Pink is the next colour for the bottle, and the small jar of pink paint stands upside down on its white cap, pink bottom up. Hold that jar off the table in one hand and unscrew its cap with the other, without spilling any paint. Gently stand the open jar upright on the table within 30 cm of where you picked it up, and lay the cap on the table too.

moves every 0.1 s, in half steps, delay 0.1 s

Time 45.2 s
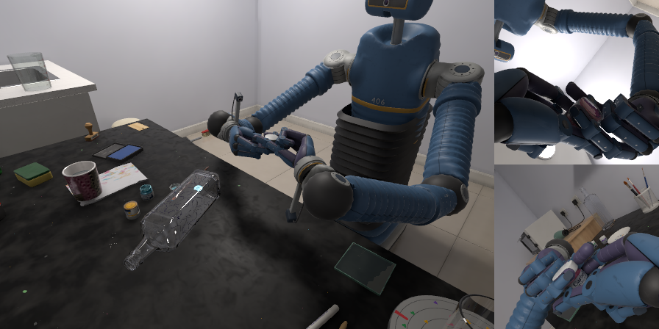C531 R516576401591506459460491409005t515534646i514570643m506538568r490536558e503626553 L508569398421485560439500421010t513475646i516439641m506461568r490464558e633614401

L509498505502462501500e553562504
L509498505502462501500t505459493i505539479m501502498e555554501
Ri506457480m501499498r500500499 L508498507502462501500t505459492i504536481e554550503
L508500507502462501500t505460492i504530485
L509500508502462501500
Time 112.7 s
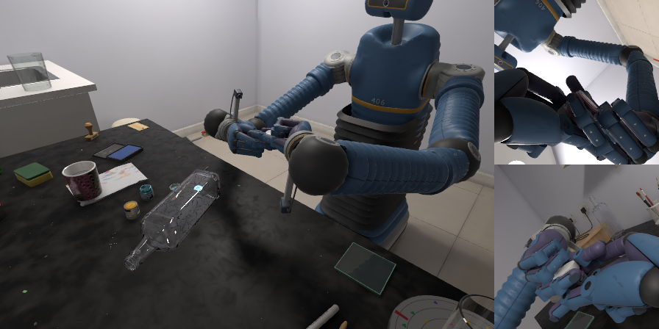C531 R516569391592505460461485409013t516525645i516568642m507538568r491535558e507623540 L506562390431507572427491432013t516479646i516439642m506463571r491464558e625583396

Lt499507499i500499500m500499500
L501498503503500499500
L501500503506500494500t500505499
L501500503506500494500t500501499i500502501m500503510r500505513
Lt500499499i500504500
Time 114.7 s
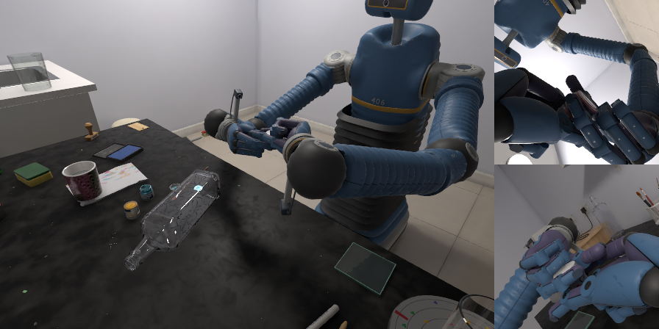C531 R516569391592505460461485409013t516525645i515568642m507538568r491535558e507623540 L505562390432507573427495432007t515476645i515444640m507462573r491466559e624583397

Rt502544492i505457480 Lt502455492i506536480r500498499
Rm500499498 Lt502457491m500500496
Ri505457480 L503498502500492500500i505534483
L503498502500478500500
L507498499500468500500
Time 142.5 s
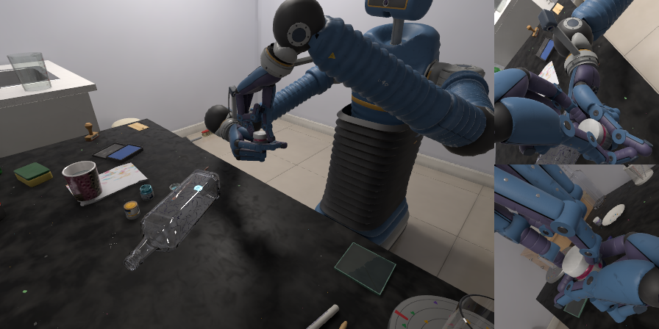C531 R517572392593501462463514408000t518540645i521552638m507537565r491536557e501615545 L506563391503599490575491434023t516487644i515432642m506465580r491468570e627562393

Rt504521495i500483493m500500501 Lt499495500i500504500
Rt502526493i502480491r500500501 Lt499495500i500505500
Rt501529492i503478490 Lt499500500
Ri503479491 Li500504500
Lt499499500i499500500
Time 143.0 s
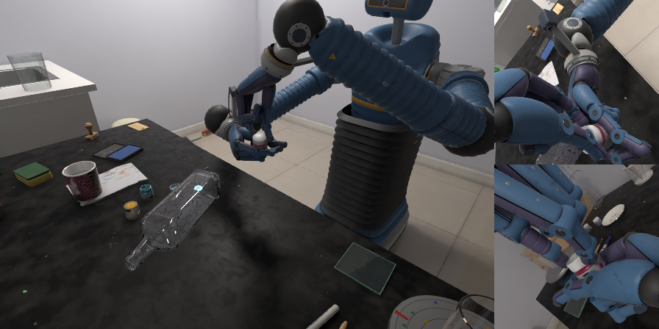C531 R517572392593501462463514408000t520541645i516552637m507537566r491536558e501615545 L506563391503599490575491434017t516484644i515438642m506465580r491468570e627562393

Rt500528493 L502496501t499493500i500505498m501501499r500500499
Lt499489500i500508497m501500496r500500496
Lt499490501
Rt499525492 Li501508498m500500496r500500496
Rt499529490i505475488 L502496501499496502500t498491501m500500496r500499496
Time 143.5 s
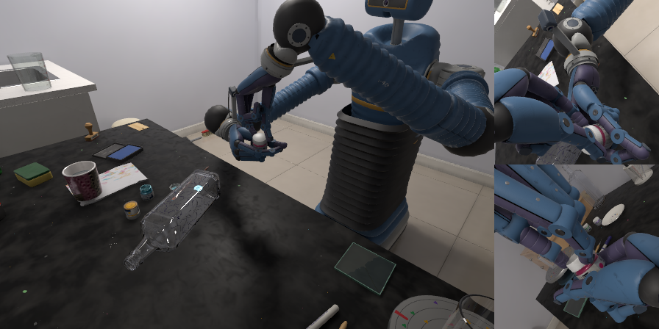C531 R517572392593501462463514408000t520544645i515552637m507537566r491536558e501615545 L506562391503599490575491434014t517481645i515440641m507464578r491468566e627562393

Rt499535488i505471485 L502496501499478502500i501509497
Rt501542485i506469483 L502496501501456503500t499490500m500500496r500499497
Rt500541486 L503496502502430505500r500499497e534508480
L503496502501410507500t500489500i501509497m501500496r500499497
L503496504500402509500t501488501i501511497m501500496r500499497
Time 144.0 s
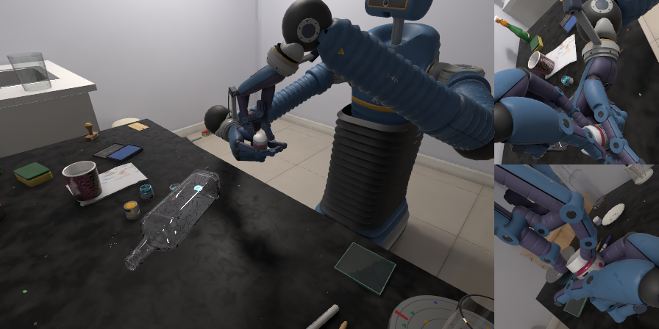C531 R517572392593502463463514408000t519543645i516552637m507537566r491536558e501615545 L506563391504600491595493469014t515481645i515440642m506464575r491467561e632563390

Rt499533490i504474488m500500499r500500499 L501498503501400510500t501487501i501513496r500499498
Rt498528492i503477491 L502498501501398510500t500486500i501515495m500500496r500498498e504486497
Rt499533489i504473487 L502496501501398507500t499486500i501516494m500500496
Rt499538487i503469483m500500501 L502494501501398507500t499485499i501517493
Rt500541485i502467481r500500501 L502496501501398507500m500500496e456482526
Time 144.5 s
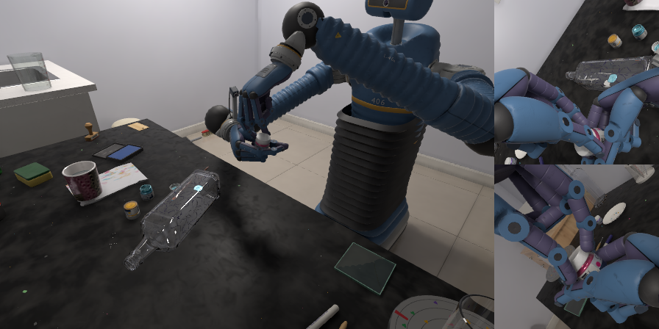C531 R518572392593502463463514408000t518542645i518552638m506537565r491536557e501615544 L505563392503600497582500558007t517475645i516441642m506463572r491464558e636559388

Rt501541486 L503496502501398507500t499489499i502517493
Ri504468482 L503494504500398504500t499490500i502516494m500500496e444462538
L504496505501398503500t500489500e450422541
L505494503501398503500e456398546
L507492504502402505500m501501497e460376555
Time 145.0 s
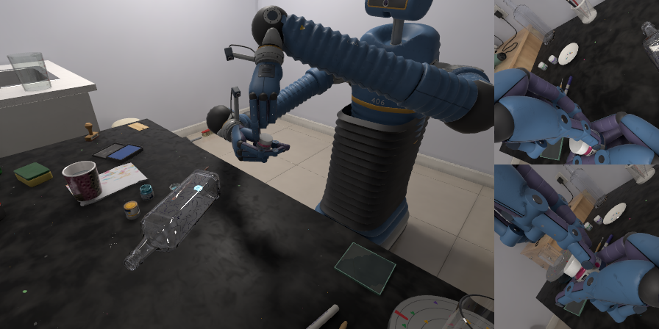C531 R519572392593502463463514408000t517543645i516552637m506537565r491536558e501616545 L504563392497600498502502600000t517465645i517443642m506462569r491464558e625549396

Re505498491 L508496507503404504500e457366572
L510492506503402504500t499491498i500515495e446366591
L510498503503400504500e437394604
L507494499503430504500i500508498m500501497e451438578
Lt499483498i500507497
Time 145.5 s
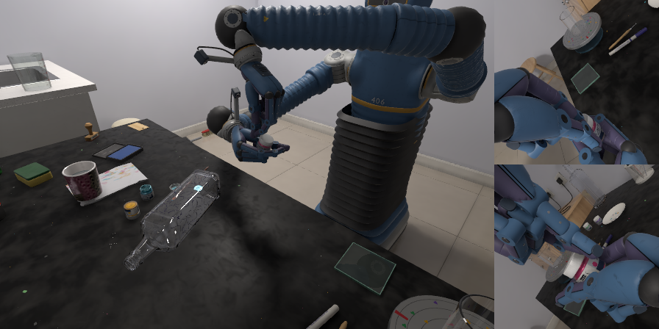C531 R518572392593502463463514408000t517543645i516552637m507537565r491536558e502616545 L504562392494600495425499566000t517469645i517457637m507462569r491464558e614515415

Lt498501500i498491505m500504512r500504513
L508498498t498498499i498493505
Lt498498499i498495504r500503510
L507498504t499497499i499495504m500500505
Li499495503
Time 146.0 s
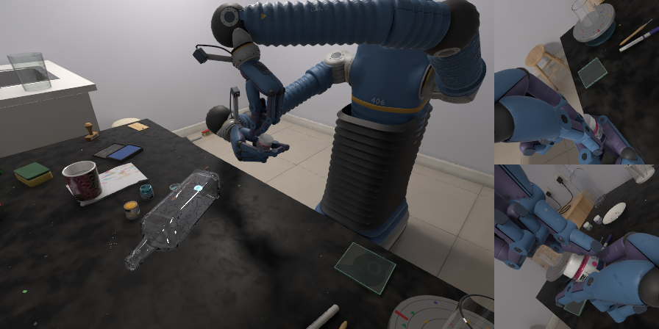C531 R518572392593502463463514408000t517543645i516552637m507537565r491536558e501615545 L504562392494600495421498561000t516473644i516459639m506466578r491469570e612511419

hold
R503496499500500500500 L504496500500500500500i498494503m500500503
Li498493503
R499496502
Lt499497499
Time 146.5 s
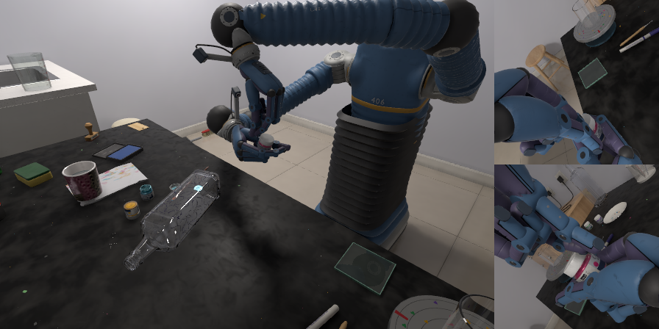C531 R519572392593502463463514408000t517543645i516552637m506537565r491536558e501615545 L504562392493600494421498561000t517472644i516458640m506466579r491469570e612511419

hold
Lt499500499i499487502m500500503
L503488502i499485502
L503480504i499484503
L506468501i498485503e489496515
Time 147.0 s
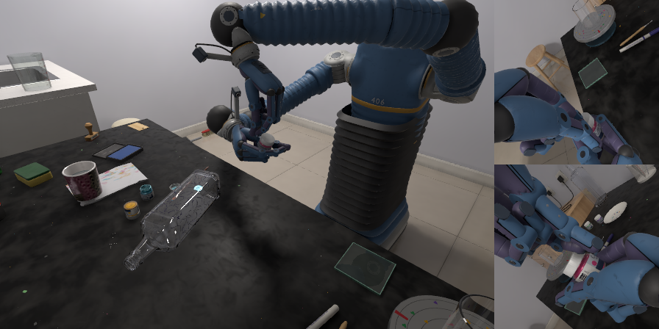C531 R519572392593503464464514408000t517543645i516552637m507537565r491536558e501615544 L504561392494600494421498561000t517469644i516452640m506465581r491469570e612511420

L512460500i498487503e491486516
L514456499e497484514
Rt500532489i504473487m501500499r500500499 L512464500i500502500e495490513
Rt499525492i503478491 L509482500i500506499
L504492500
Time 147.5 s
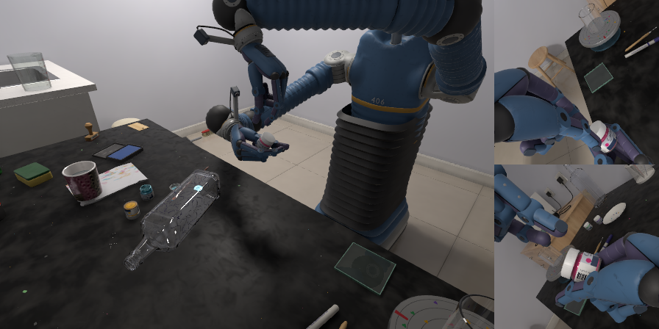C531 R518572392593502463463514408000t517542645i516552637m507537565r491536557e501615545 L505553392494600495421498561001t517469644i515440643m506465581r491469570e613505422

Rt499524494i500481493
Rt501514497i494489496 Li500502500
Rt503513497
Rt503516496i501485494m500500501
Ri502486495r500500501 L504496500
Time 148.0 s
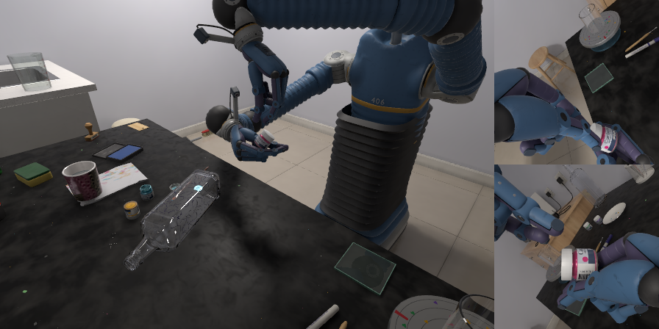C531 R518572392593502463463514408000t514541644i516552639m506538565r491536557e501616545 L505553392494600495421498561000t517469644i515445643m506465581r491469570e613505422

L505496498
Rt503518497i501485495
hold
hold
Rt503519496i501484493
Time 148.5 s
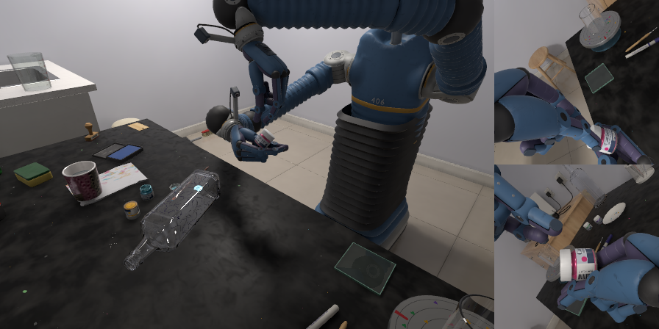C531 R518572392593502463463514408000t514541643i517551640m506538565r491536558e501616545 L506553391494600495421498561000t517469644i515445642m506465581r491469570e614505422

Lt498504500i500497501
Lt498516501i500483503m499499514
Lt498533501i502465503m498481542
Lt499548496i506454500m498447556
Lt500543493i504465498m499438543
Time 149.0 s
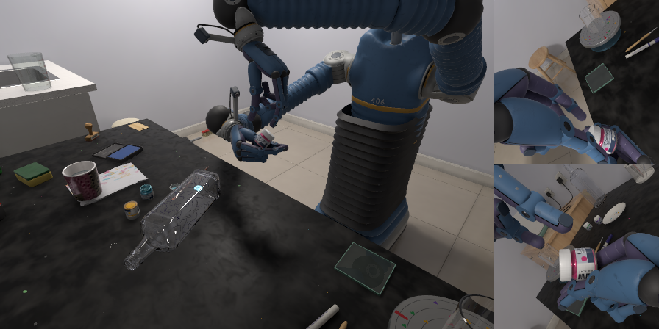C531 R518572392593502463463514408000t514540643i518550640m506538565r491536558e501616545 L506553391494600495421498561040t515492646i516418646m505457613r491469570e613505422

Lt500528493i507478496m501451517
Rm501499501 Lm502470502
Rt503519496i501486493
Lt500501500
L506498501498504503500t500496502i500504500m500507500
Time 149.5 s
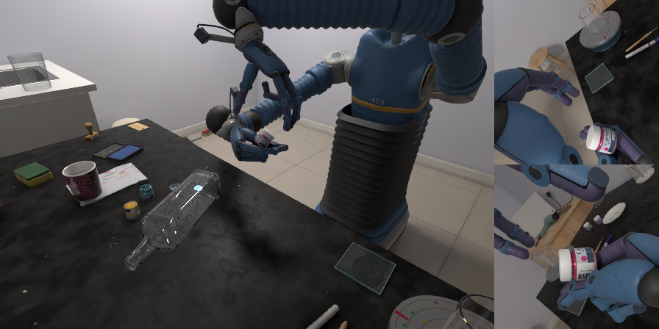C531 R518572392593502463463514408000t514540643i518550640m506538565r491536558e501616545 L506553391494600495421498561116t515528638i524388642m506389643r491469570e613505422

Ri499486494 L508498502495508509500t500492503i500508500m500512500
L512498502492514514500t500490503i500510500m500511500
Rt503520497i500485494 L515498502489518519500t500490501i500511500m501509500
Rt503521496 L515498502490520522500t500492502i500511500m500509500
Ri501484493 L516498504490522522500t500493501i500511500m500510499e551488467
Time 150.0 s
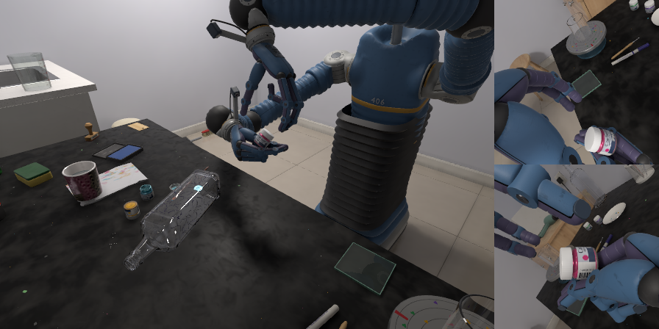C531 R518572392593502463463514408000t514540643i517550640m506538565r491536558e501616545 L507553392482598489429494570098t515515642i524401642m506404642r491469570e622501416

Rt503521496 L516500504488522521500t500490500i500511500m500510500
L517498503488520521500t500488500i500511500m500510500
L515502502490520522500t500494499i500510500m500511500
Ri502483493 L515504502490522522500t500496498i500510500m500505500
L517506503488522521500t500494499i500505500m500505500
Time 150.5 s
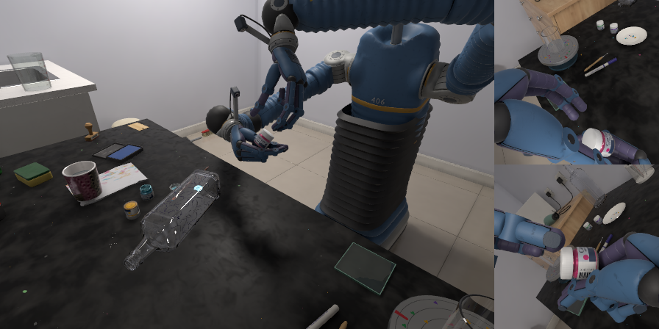C531 R518572392593502463463514408000t513540643i516550640m506538565r491536558e501616545 L509554392460591485446490584070t515505643i524419642m506421642r491469570e639498407

L517510503488522521500t500492501i500504500m500503500e552508469
L517514503488522521500t500494501i500501500m500501500
L520514502490520522500t500496501i500504499m500503499r500500499
L517514503491518520500t500499500i500501500m500501500r500499500
L514512503490516517500t500496500r500500501
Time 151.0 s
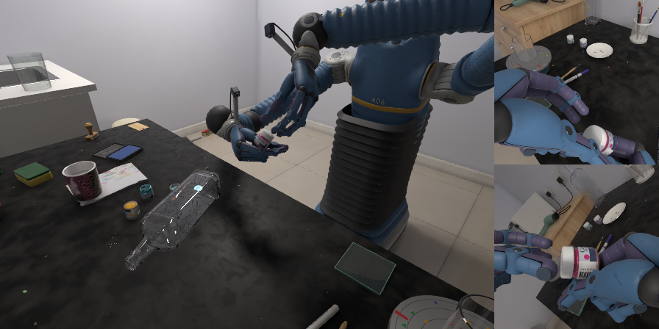C531 R518572392593502463463514408000t513540643i515550640m506538565r491536558e501616545 L512557392441579486466491593056t515496644i524425642m506425642r491469570e654499399

L510508503493512512500t500494501i500502500m500502500r500500499
Lt500499500i499500500m500499500r500501500
Lt499500500i500499500m500499500
Lr500500501
hold
hold
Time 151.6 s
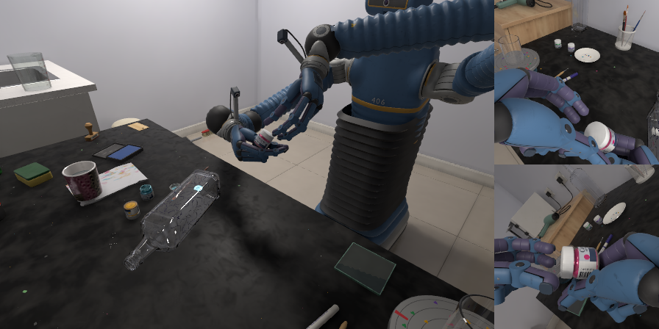C531 R519572392593502463463514408000t513540643i515550640m506538565r491536558e501616545 L513559393434574487473493596054t514493644i524424642m506424642r491469571e661502395

hold
hold
L499496502
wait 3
L498498499500502496500
L493502496503502490500
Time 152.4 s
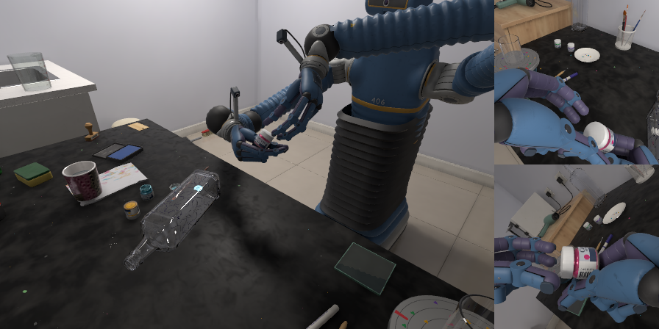C531 R519572392593502463463514408000t513540643i515550640m506538565r491536558e501616545 L513559393434574487473493596054t514493644i524424642m506424642r491469571e660502395

L489506496504500489500e470504508
L489508496503500490500
L489506499501500494500
L494506499
hold
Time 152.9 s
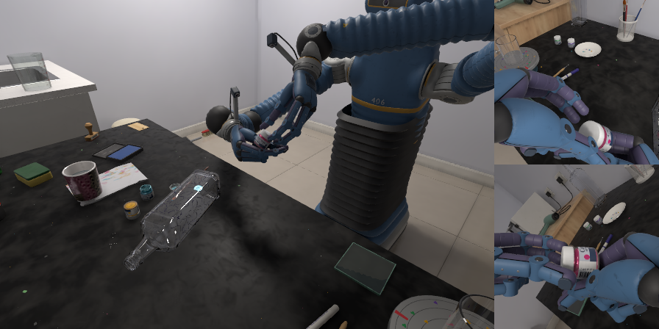C531 R518572392593502463463514408000t513540643i515550640m506538565r491536558e501616545 L510562391441580490473492596054t514493644i524424642m506424642r491469571e656502397

hold
Lt500498500i500502500m500502500
R502496501 Lt500495500i500505500m500505500
hold
Lt500495500i500505500m500505500
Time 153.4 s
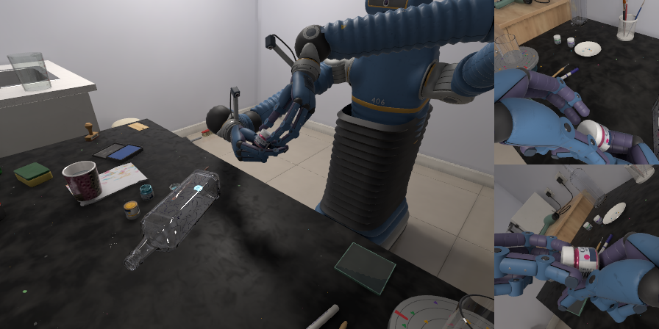C531 R519572392593502463463514408000t513540643i515550640m506538565r491536558e501616545 L510562391441580490473492596046t515489644i524428642m506428642r491469571e655502397

Lt500495500i500505500m500505500
Lt500495500i500505500m500505500
Rt503523496 Lt500495500i500505500m500505500
Lt500501500i500505500m500505500
Lt500499500i500501500m500501500
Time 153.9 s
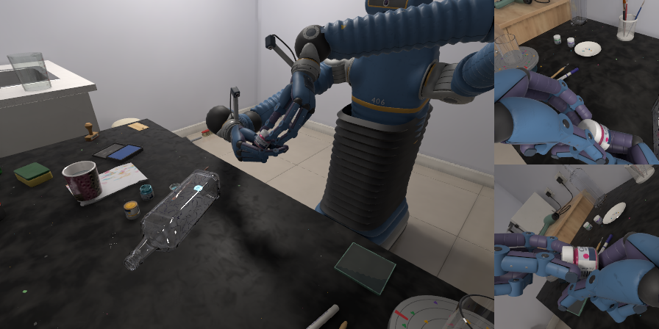C531 R519572392593502463463514408000t513540643i515550640m506538565r491536558e501616545 L510562391441580490473492596033t515482644i524434642m506434642r491469571e655502397

Rt504523496 Lt500491501i499502499m500503499r500500498
Lt501482500i499505498m500505497r500500496
Lt501478500i499508497m500508496
Rt504528494i504479490 Lt501481500i499509497m500509496r500500496
Rt505534492i505474486 Lt501481500i498510497m500511496r500499496
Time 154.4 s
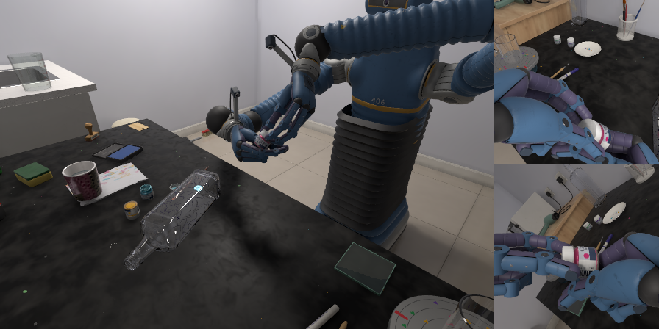C531 R519572392593502463463514408000t513540643i515550641m506538565r491536558e501616545 L510562391441580490473492596030t515479645i524435642m506434642r491469567e655502397

Rt505539489i505470483
Rt506543486i505466479 Lr500499497
R502496501t507546485i506464477 L502496501r500499497
Rt506534491i504473483m501499502r500499501 L502490501499500497500
Rt504499501i501498496m500497507r500498506 L503484502502500492500r500499497
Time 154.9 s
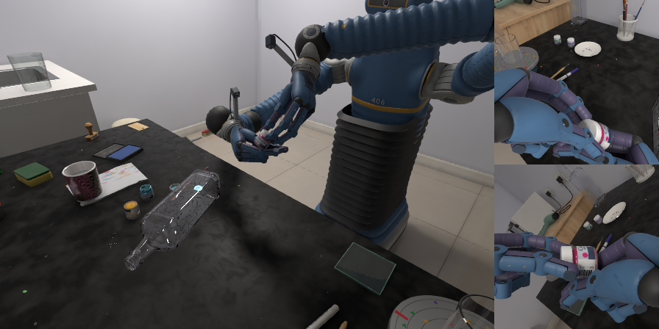C531 R519572392593502463463514408000t511543643i516550641m506539565r491536558e502616545 L510562391441580490473492596030t515479645i523435642m506435642r491467561e655502397

Rt502467501i500524502m500497512r500495509 L501478503502500485500
Rt501460500i499531503m500497514r500498508 L499478502504500477500i499510497r500499498
R500498504499502502500t499466498i499526503m500500510r500499507 L496480503504500472500
R498498503496506503500t499484498m500500505r500499504 L497482501503500470500r500498499
R496496503495508504500i500501500m500500502 L497484501503500470500e447494530
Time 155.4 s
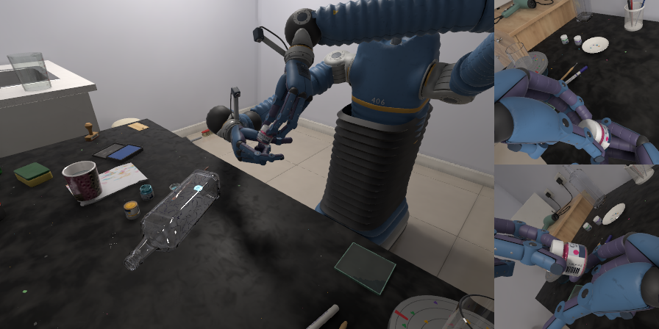C531 R518573392592502462462513409038t515505643i515580643m506535579r491532569e501616545 L511559391457590492471495596029t515479645i524435642m506435642r491466558e650499400

R495494504492510507500 L497486501505500471500e447496530
R495494504491512509500t500499500 L497488501505500471500
R495496504491512509500t500501500 L497490501503500470500
R495498504491514509500t500501500 L497494501503500470500
R495498504491514509500 L497494501505500471500
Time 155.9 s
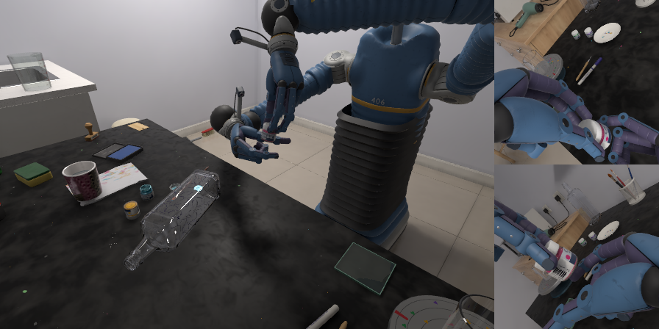C531 R516572392588505453452504412040t515503643i515580643m506535580r491531570e501618549 L511557391484599496471499596029t515479645i524435642m506435642r491464558e639497408

R496498503492512507500i500499499 L497494501503500474500
R496496503492510507500 L500494500503500479500
R498496503494510506500t500501500m501500500 L502496501502500485500
R501496503494508506500
R502496501495506504500 L503496499
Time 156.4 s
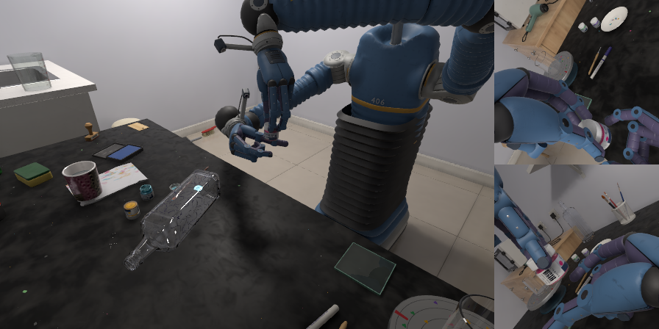C531 R514573392582507443443495418038t515504643i516579642m506535580r491531570e500620553 L511557392503600499471502596029t515479645i524435642m506435642r491464558e628499414

R500496500496506503500m500499500
R500490500
R502484501499502502500
R504476500
R504474500
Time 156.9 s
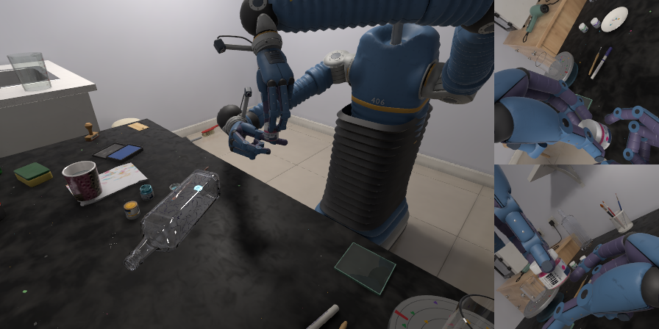C531 R514571392580507440441491420038t515504643i516579642m506535580r491531570e500620554 L511557392503600499471502596029t515479645i524435642m506435642r491464558e628499414

R502474501
R502476501e497488494
R503480499
R504482500
R503486502
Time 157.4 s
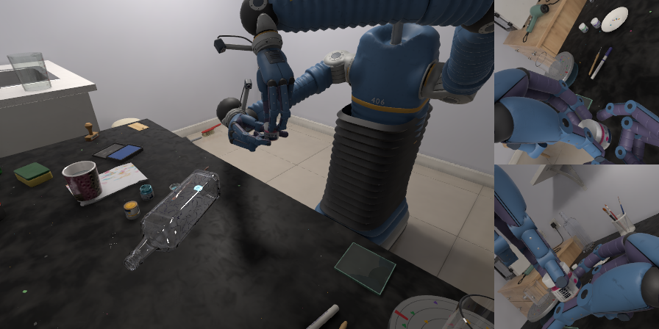C531 R514566392580507440441491420038t515504643i516579642m506535580r491531570e498616554 L511556392503600499471502596029t515479645i524435642m506435642r491464558e628499414

R502490501
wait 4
R504496500
L504496500
R504496500
hold
L503496499
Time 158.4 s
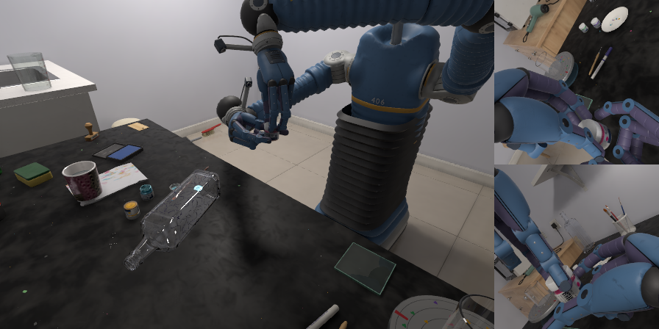C531 R514565392580507440441491420038t515504643i516579642m506535580r491531570e498615553 L511556392503600499471502596029t515479645i524435642m506435642r491464558e628499414

hold
R504496500
R509496500501500498500
R512496500499500497500
R514496499499500497500
R512496500500500496500
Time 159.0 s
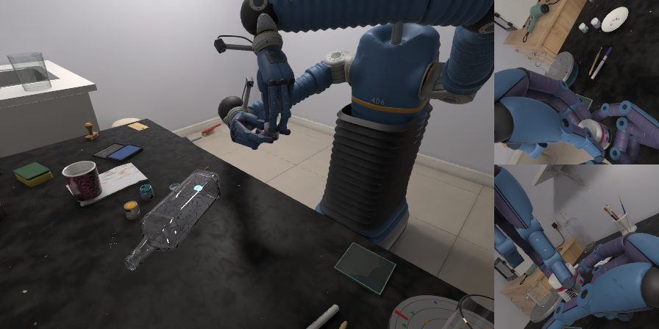C531 R515565392580506440441492420038t515504643i516579642m506535580r491531570e498615553 L511556391503600499471502596029t515479645i524435642m506435642r491464558e628499414

R509494500
R504496500500500500500
hold
Rt500502500i500498500
Rt500505500i500496500
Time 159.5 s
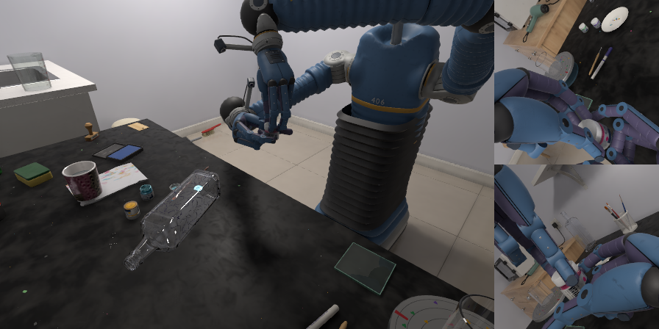C531 R516565392580505440440493420038t515504643i516579642m506535580r491531570e498616553 L511556391503600499471502596029t515479645i524435642m506435642r491464558e628499414

Ri499496500
Rt499505500i499496500
Rt499505500i500496500
Rt499505500i500496500
Rt499505500i500496500
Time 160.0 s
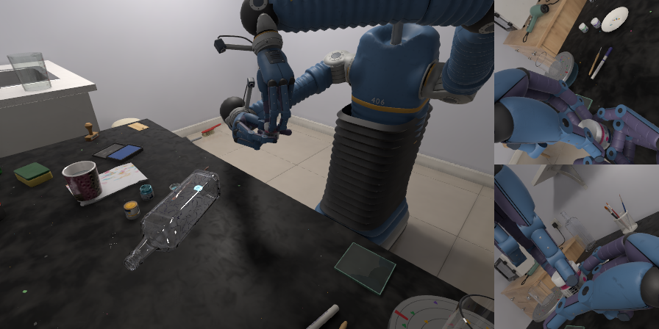C531 R516565392580505440440493420027t516512644i515572642m506535580r491531570e498616553 L511556391503600499471502596029t515479645i524435642m506435642r491464558e628499414

Rt499505500i500501500
Rt498505500i500501500
Rt498505500
Rt498505500
Rt499505500
Rt499505500 Lt502481500i499509498m499510497
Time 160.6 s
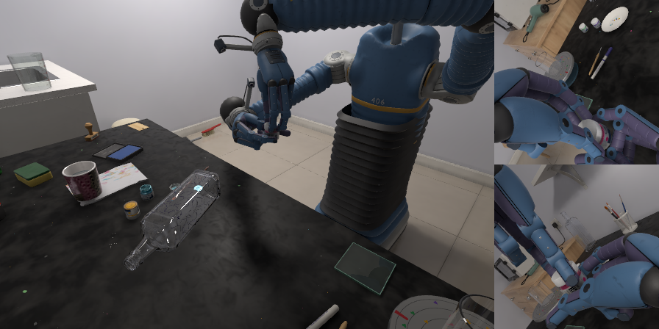C531 R516565392580505440440493420022t516518644i515572642m506535580r491531570e498616553 L511556391503600499471502596029t515479645i524435642m506435642r491464558e628499414

Rt499505500
Rt499505500
Rt499505500
Rt499505500
Rt499500500
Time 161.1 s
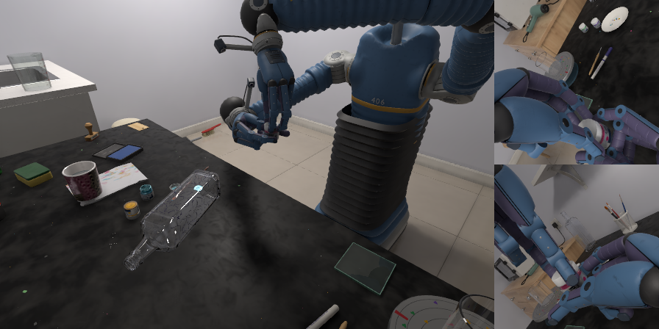C531 R516565392580505440440493420017t516522645i515572642m506535580r491531570e498616553 L511556391503600499471502596029t515479645i524435643m505435643r491464558e628499414

Rt499505500i501494499m500499499
Rt499513500i501487497m500499496r500501497
Rt500521499i502481495r500500496
Rm501500496r500500496
Rt500518499i501481495m501500496r500501496
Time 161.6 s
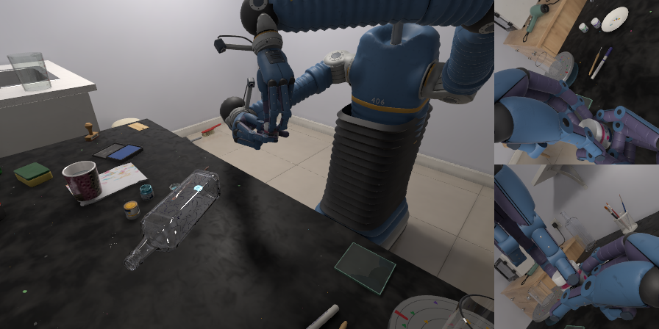C531 R516565392580505440440493420011t516527645i515570642m506536578r491531567e498616553 L511556391503600499471502596029t516479645i524435643m505435643r491464558e628499414

R504496500t500516499m501500496r500501496
Rr500501496 Lt499482500i498510497
R505496498m500500496r500501497
Rr500501497
hold
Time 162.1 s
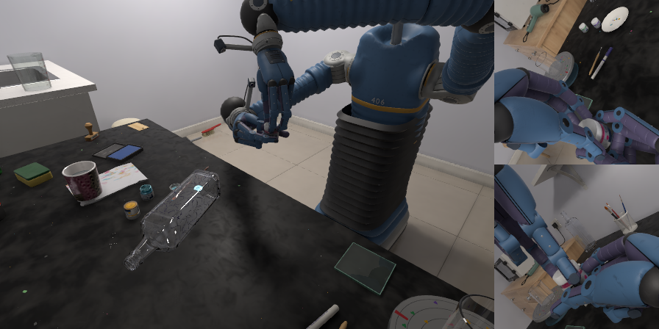C531 R516565392580505440440493420009t516529645i515570642m506536576r491533561e498616553 L511556391503600499471502596029t516478645i524434643m505435643r491464558e628499414

Rm501500496r500501498
hold
Rr500502498
L503496502500496500500
L503498499500486500500e475510511
L503498499500476500500t498483499m501510496
L502496501500468500500
